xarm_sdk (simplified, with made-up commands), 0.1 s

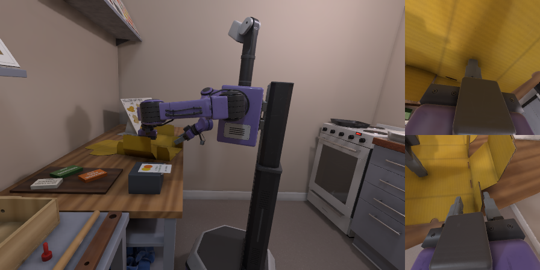R 420 -104 58, 81 -4 -58, 10 -97 21, 50. L 536 57 15, 1 0 -100, -93 -36 -1, 0. Base. Camera -32 971 377, 26 -94 -23, -96 -28 7
right.set_servo_cartesian([419.9, -104.0, 58.0, 160.4, -51.9, 21.5])
right.set_gripper_position(450)
left.set_servo_cartesian([535.7, 56.5, 14.8, -179.6, 0.0, -69.0])
left.set_gripper_position(0)
base.move(0.0, 0.0, 0.0)

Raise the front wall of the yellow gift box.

right.set_servo_cartesian([422.5, -103.6, 50.0, 159.7, -54.1, 22.7])
left.set_servo_cartesian([535.4, 56.8, 1.7, -180.0, 0.0, -68.6])
left.set_gripper_position(4)
